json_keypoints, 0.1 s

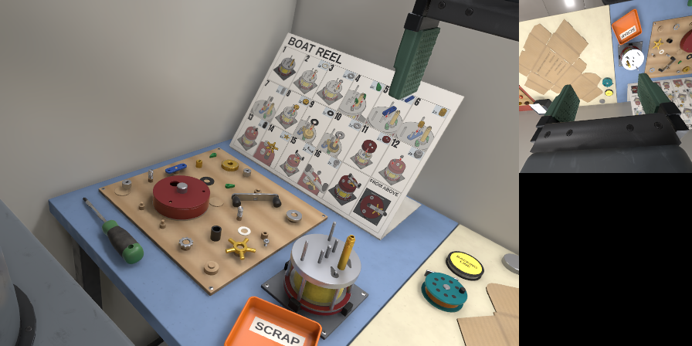R 381 -227 366, 0 0 -100, 0 100 0, 94. Base. Camera 58 -277 455, 70 49 -52, 64 -75 15
{"arm": {"points": [381.0, -226.6, 486.5, 381.0, -283.6, 366.5, 381.0, -169.6, 366.5]}, "base": [0.0, 0.0, 0.000]}

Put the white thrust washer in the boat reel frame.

{"arm": {"points": [382.0, -225.1, 484.4, 382.2, -282.1, 364.4, 381.7, -168.1, 364.4]}, "base": [0.2, 0.0, 0.000]}
